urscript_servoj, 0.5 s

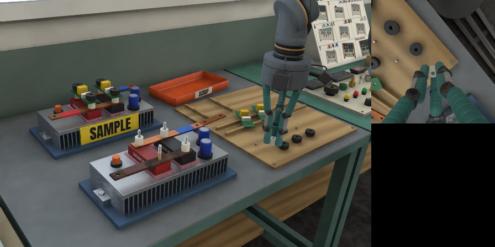R joints 38 63 35 136 -1 11 -106, 133 -354 54, 1 1 -100, 0 100 1, 15. Torso joints 803. Camera 829 139 494, -58 -68 -45, -78 63 6
servoj([0.6707, 1.0982, 0.6181, 2.3739, -0.0104, 0.1871, -1.8526])
rq_move(224)
set_torso([0.803])

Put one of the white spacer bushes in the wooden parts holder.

servoj([0.6128, 1.1710, 0.7359, 2.3280, -0.0187, 0.0972, -1.8155])
rq_move(232)
